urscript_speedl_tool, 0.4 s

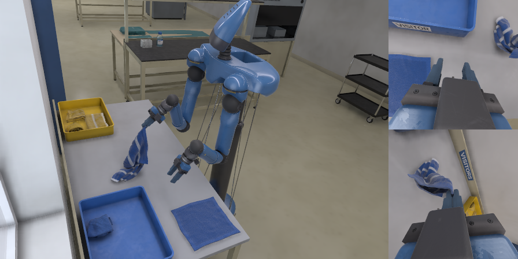R -195 917 1427, -68 66 -33, -68 -73 -8, 5. L -7 1056 1158, -51 85 -16, -37 -5 93, 50. Base. Camera 2045, 6 54 84, 99 -11 0

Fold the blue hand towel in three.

speedl(in_tool([-0.005, 0.023, -0.039, -0.10, 0.03, -0.32]), a=5) # right
rq_move(248) # right
speedl(in_tool([0.000, 0.000, 0.000, 0.00, 0.00, 0.00]), a=5) # left
rq_move(121) # left
set_base([0.000, 0.000, 0.000])
